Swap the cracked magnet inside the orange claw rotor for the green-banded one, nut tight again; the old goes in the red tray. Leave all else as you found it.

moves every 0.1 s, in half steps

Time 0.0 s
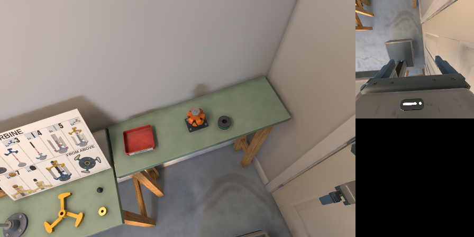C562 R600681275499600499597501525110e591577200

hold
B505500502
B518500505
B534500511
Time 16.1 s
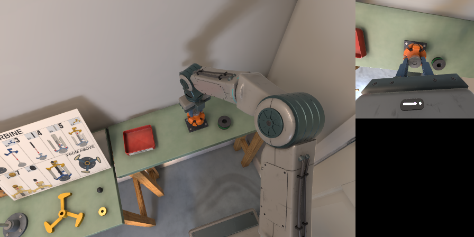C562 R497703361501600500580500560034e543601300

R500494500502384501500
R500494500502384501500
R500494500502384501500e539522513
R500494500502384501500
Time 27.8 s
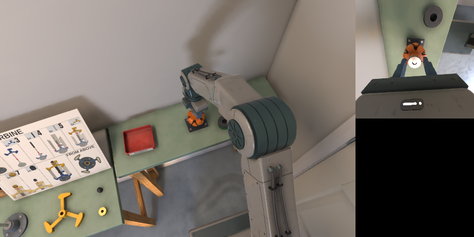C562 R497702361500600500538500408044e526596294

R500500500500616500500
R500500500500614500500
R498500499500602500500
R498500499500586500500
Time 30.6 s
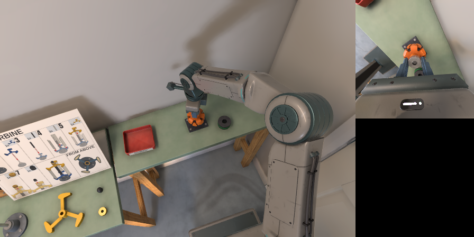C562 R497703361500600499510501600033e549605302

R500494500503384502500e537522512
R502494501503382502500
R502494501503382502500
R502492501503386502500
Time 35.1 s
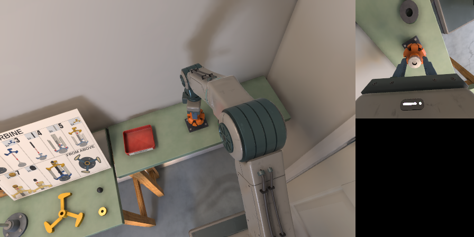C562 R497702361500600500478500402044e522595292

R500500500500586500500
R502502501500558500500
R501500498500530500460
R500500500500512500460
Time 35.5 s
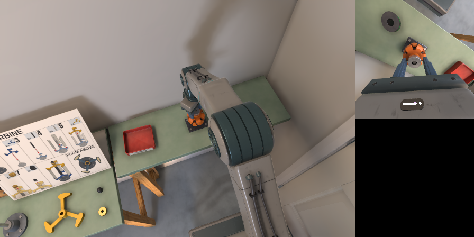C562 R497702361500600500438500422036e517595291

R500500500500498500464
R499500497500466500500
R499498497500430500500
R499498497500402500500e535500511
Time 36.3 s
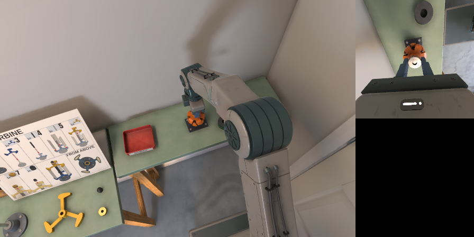C562 R497702361500600500533500406033e526595294

R498496499502380501500
R500496500502382501500e541506512
R500496500502384501500
R500496500502384501500
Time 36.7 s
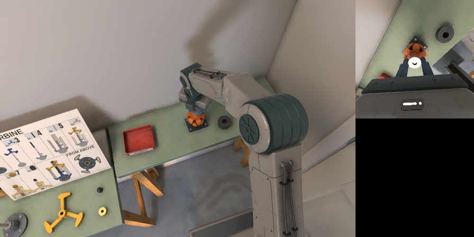C562 R497702361500600500592500461033e533597296

R498496499502384501500
R498496499502382501500
R498494499502382501500e541514512
R500494500502382501500
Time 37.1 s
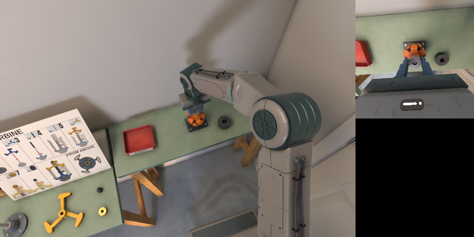C562 R497702361500600500591500542033e541599299

R500494500502384501500
R500494500502384501500
R500494500503384499500
R500492500503384499500e536522514
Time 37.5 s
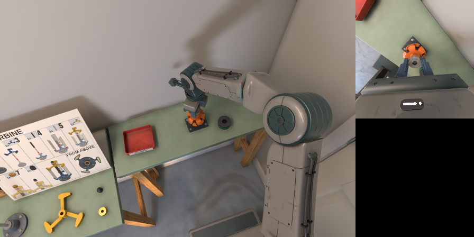C562 R497702361500600500530500595033e547603301

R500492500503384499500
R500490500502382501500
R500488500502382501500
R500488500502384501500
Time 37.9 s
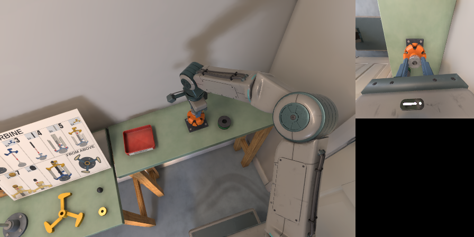C562 R497702361500600499450501586033e554608304

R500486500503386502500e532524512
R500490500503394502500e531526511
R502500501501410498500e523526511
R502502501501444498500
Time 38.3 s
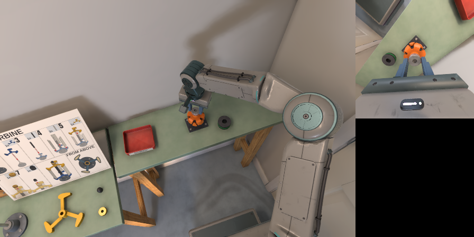C562 R497700361500600500405500530035e560613306

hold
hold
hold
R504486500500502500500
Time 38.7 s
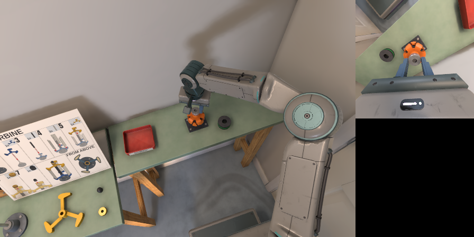C562 R497700362500600501402500521034e560614306

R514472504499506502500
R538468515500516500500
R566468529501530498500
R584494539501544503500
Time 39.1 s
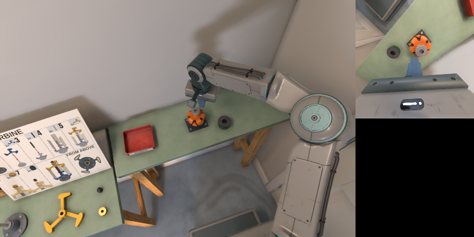C562 R505696365500600500406500535000e563611304

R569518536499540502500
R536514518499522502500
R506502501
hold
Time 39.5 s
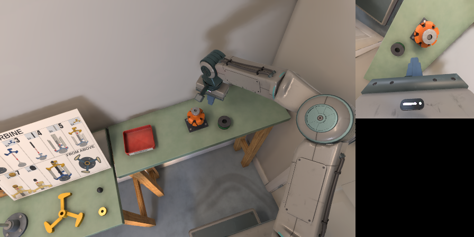C562 R512698368499600500412499548000e566612304

hold
R495494497500508500540
R488488493500516500540
R478486490500524500540
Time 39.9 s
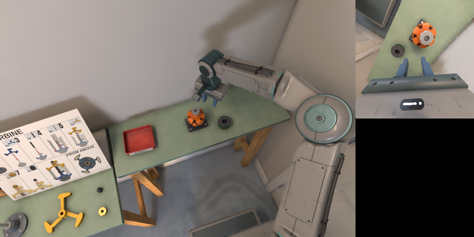C562 R511697368499600500416499555043e565611303

R474488489500530500522
R472492488500534500500
R475498488498536499500
R475502488498536499500
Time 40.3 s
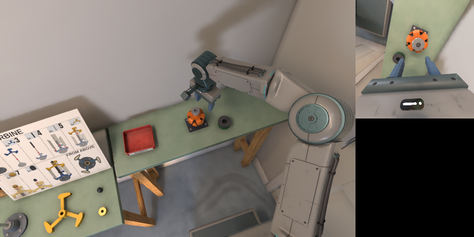C562 R505696365500600500432500573056e561608303

R475500488500536500500
R475500488500536500500
R475500488500536500500
R477502489500534500500
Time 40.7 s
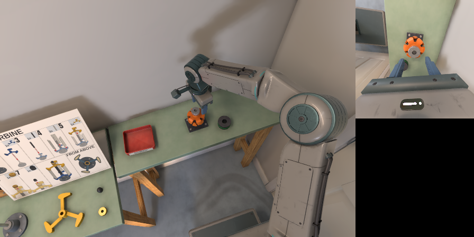C562 R500696363500600500453500588056e556605302

R477500489500532500500e487494499
R483500490499526502500e490498501
R489500496499516502500
R495500497500508500500
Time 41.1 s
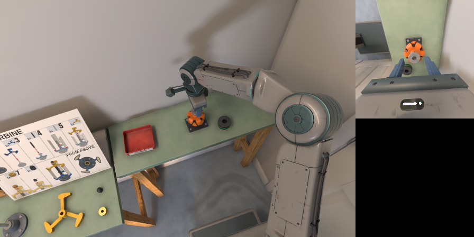C562 R497696362500600500467500595056e553604302

hold
hold
hold
R500514500
R498528499
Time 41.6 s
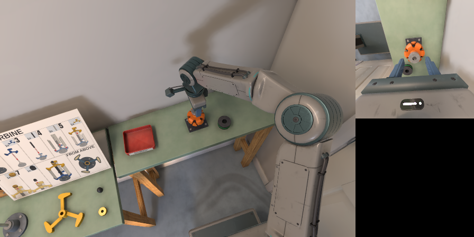C562 R497697361500600500468500595056e553604302

R498532499
R500524500
R501514498
R498506499
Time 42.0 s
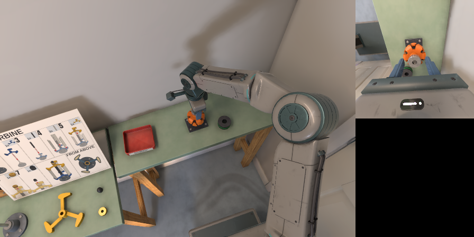C562 R497702361500600500468500595056e553606303

R498502499
hold
R500500500500500500460
R500500500500500500460
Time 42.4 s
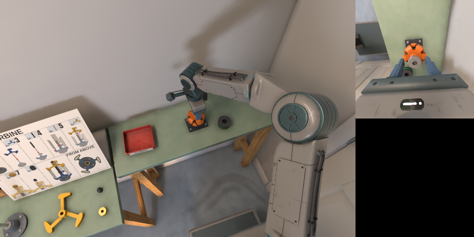C562 R497702361500600500468500595044e552606303

R500500500500500500460
R502500501500500500490
R502500501500500500490
R502500501500500500490
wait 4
R502498501
R502494501
R502490501
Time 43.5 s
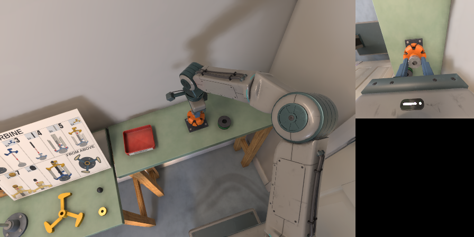C562 R497702361500600500468500595034e552606303

R502484501
R500500500
hold
R500506500
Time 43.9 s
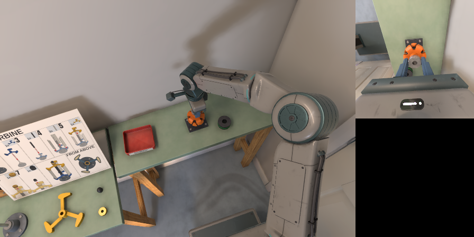C562 R497702361500600500468500595034e552606303

hold
hold
hold
R502498501500488500500
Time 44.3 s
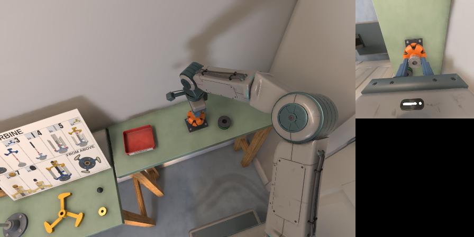C562 R497702361500600500468500595034e552606303

R502496501500472500500
R502496501500454500500
R502498501501442498500
R502498501501434498500
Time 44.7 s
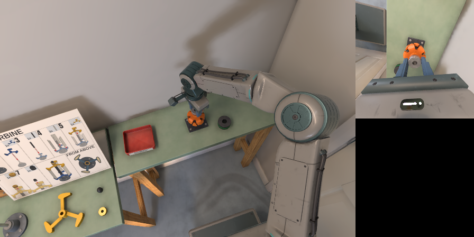C562 R497702361500600500437500578034e554608304

R502498501502432501500
R502498501502430501500e523520509
R502500501500432500500
R502500501501436498500
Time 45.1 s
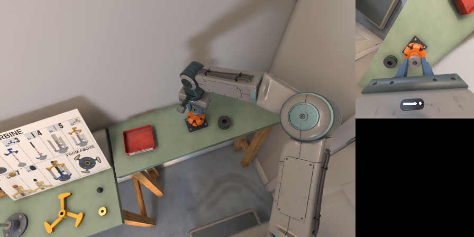C562 R497701361500600499408500539034e558612306

R502500501501444498500
R502498501502466501500
R502500501500488500500
hold
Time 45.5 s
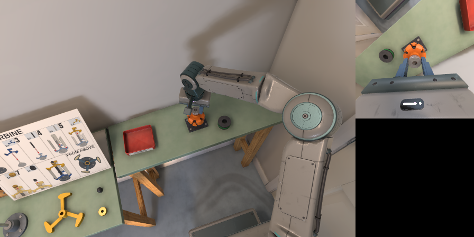C562 R497702361500600500402500519034e560613306

hold
R503480502500504500500
R509464505500508500500
R530462515500516500500
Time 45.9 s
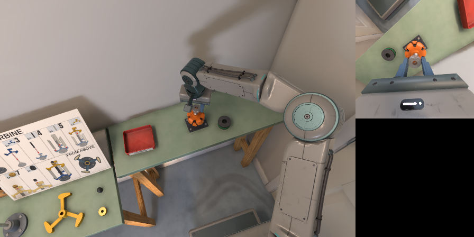C562 R498697362500600500403500523034e560611305

R549480526500526500500
R571504537500540500500e531506495
R583522541500552500500
R586538543500562500500
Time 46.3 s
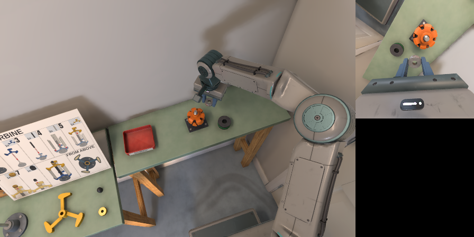C562 R513699369500600500414500551034e565612304

R582550543500566500500
R576560540500566500500
R571568537500564500500
R561576531500558500500
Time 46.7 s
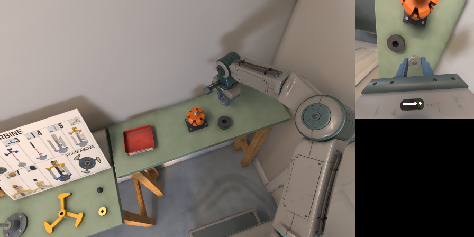C562 R528711377500600500446500584034e568617306

R549580526500552500500e511546520
R534574517500538500500
R518562508500524500500
R505542503502512501500
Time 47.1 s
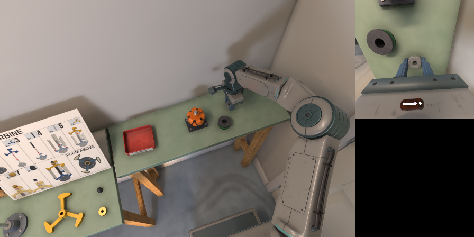C562 R534726380500600500468500595034e570626310

R500524500
R500510500
hold
hold
R500502500500500500516
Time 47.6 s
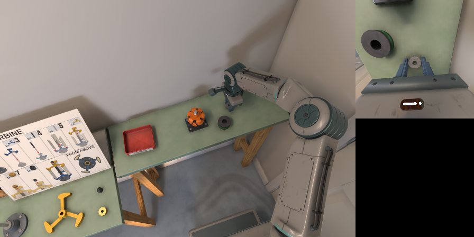C562 R534728380500600500469500595034e570627311

hold
hold
hold
R498488499500502500500
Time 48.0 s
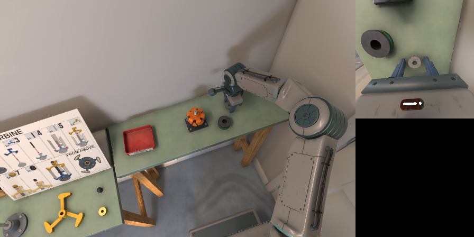C562 R534728380500600500469500595050e570627311

R498464499500504500500
R493436496500514500500
R481414489500528500500
R463408481500546500500
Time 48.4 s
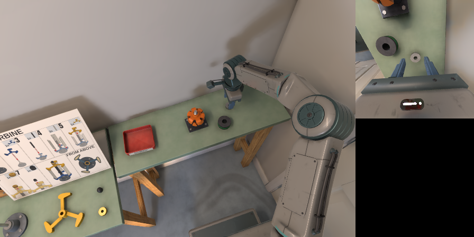C562 R532714379500600500483500598050e568620308

R443414471498558499500e465436473
R429426463497564501500
R420440458497568501500
R412452456499568502500
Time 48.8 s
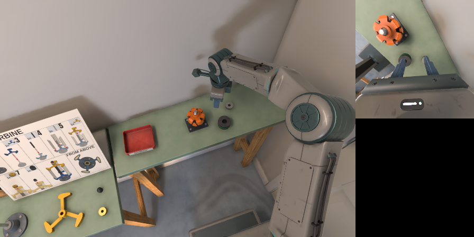C562 R517700371500600500529500596050e559607302

R405464452499566502500
R410480452498558499500
R420496458498546499500
R439518469499532502500e467498501
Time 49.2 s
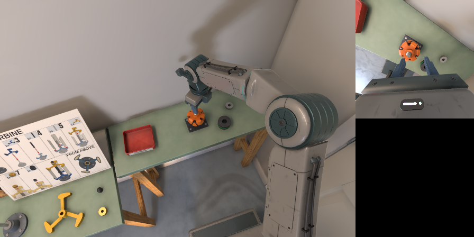C562 R499696363500600500562500578050e547599298

R466536483499518502500
R488546493500508500500
R496544500
R498534499
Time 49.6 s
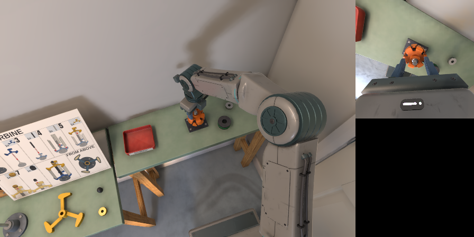C562 R497705361500600500567500574050e544602301

R503518499
R502506501499500502460
R500500500500500500460
R500500500500500500460
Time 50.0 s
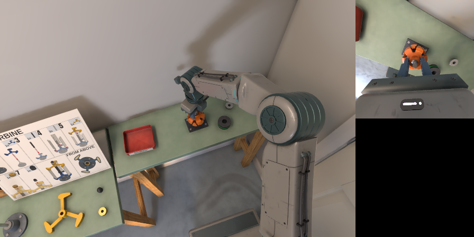C562 R497707361500600500567500574029e544603302

R500500500500500500490
R500500500500500500490
R500500500500500500490
hold
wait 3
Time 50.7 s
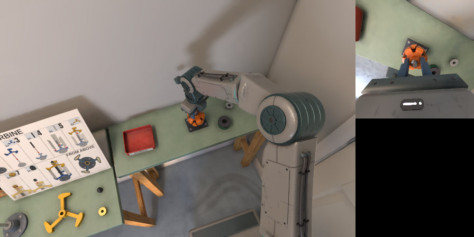C562 R497707361500600500567500574030e544603302

R500476500
R500454500
R500434500
R500428500
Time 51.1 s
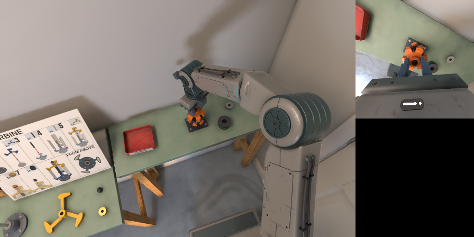C562 R497698361500600500567500574030e544600299

R496432500
R487440495
R461458487e485488489
R434474478e471496497
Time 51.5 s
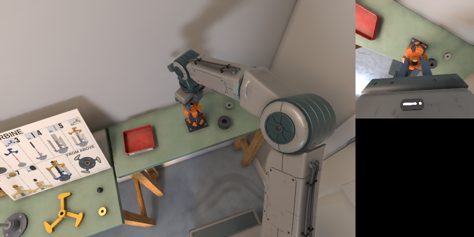C562 R492687360500600500567500574030e543596295

R417506472e458508508
R412536472
R426566476
R443584483
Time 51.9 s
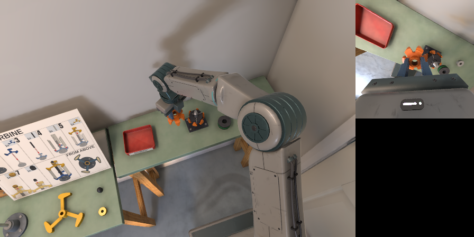C562 R477694355500600500567500574030e534599298

R463596488
R476596490
R487584495
R495566497e491534523
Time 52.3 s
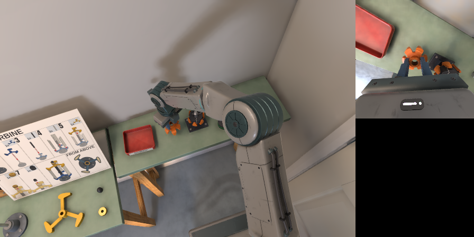C562 R471715353500600500567500574030e527608304

R498542499
R503524499
R500508500
hold
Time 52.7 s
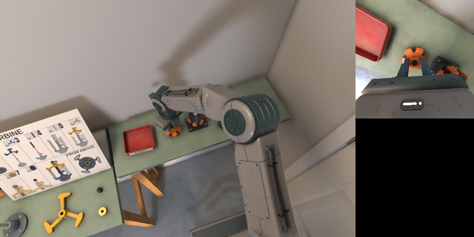C562 R471719353500600500567500574030e527611306

hold
R500502500500500500515
hold
hold
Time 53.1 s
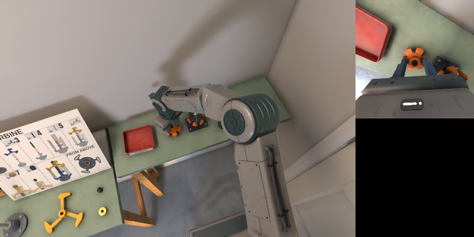C562 R471720353500600500567500574045e527611307

hold
R502486501
R502460501
R510430503
R522406506
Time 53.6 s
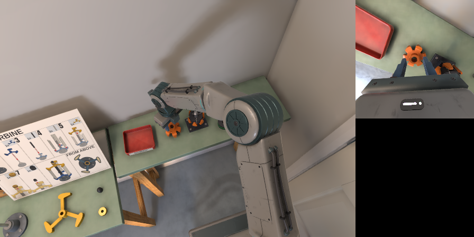C562 R471712353500600500567500574045e528607304

R546404513500500500523
R570414522
R590444529
R597476531e559488490
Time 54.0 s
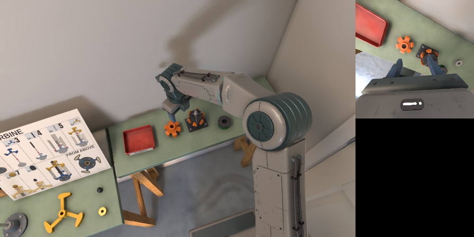C562 R484695357500600500567500574068e537599298

R583506525e548502500
R554524518e530510508
R527526509e513510510
R510516503
